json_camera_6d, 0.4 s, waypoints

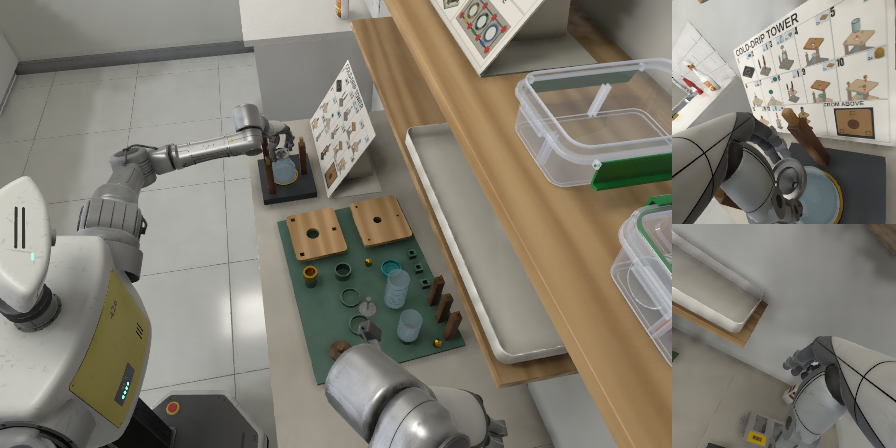R 143 282 633, -1 62 78, 100 0 1, 104, tips 9 -10 133, 25 112 135, 7 113 135, -11 113 131. L -181 -239 1540, 3 63 78, -52 67 -53, 53, tips 13 -16 134, 26 -84 135, 7 -86 135, -11 -46 60. Base. Camera 1200, 0 -62 -78
{"right": {"position": [0.143, 0.282, 0.633], "rotation": [-0.011, -0.781, 0.624, 1.000, -0.004, 0.012], "gripper": 0.104, "thumb": [0.009, -0.010, 0.133], "index": [0.025, 0.112, 0.135], "middle": [0.007, 0.113, 0.135], "ring": [-0.011, 0.113, 0.131]}, "left": {"position": [-0.181, -0.239, 1.540], "rotation": [0.852, 0.392, -0.346, -0.523, 0.670, -0.527], "gripper": 0.053, "thumb": [0.013, -0.016, 0.134], "index": [0.026, -0.084, 0.135], "middle": [0.007, -0.086, 0.135], "ring": [-0.011, -0.046, 0.060]}, "base": [0.000, 0.000, 0.000]}

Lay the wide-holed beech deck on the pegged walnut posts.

{"right": {"position": [0.143, 0.283, 0.633], "rotation": [-0.010, -0.782, 0.624, 1.000, -0.004, 0.012], "gripper": 0.104, "thumb": [0.009, -0.010, 0.133], "index": [0.025, 0.112, 0.135], "middle": [0.007, 0.113, 0.135], "ring": [-0.011, 0.113, 0.131]}, "left": {"position": [-0.180, -0.268, 1.502], "rotation": [0.852, 0.392, -0.347, -0.523, 0.670, -0.527], "gripper": 0.080, "thumb": [0.010, -0.002, 0.134], "index": [0.026, -0.100, 0.135], "middle": [0.007, -0.101, 0.135], "ring": [-0.011, -0.045, 0.068]}, "base": [0.000, 0.000, 0.000]}
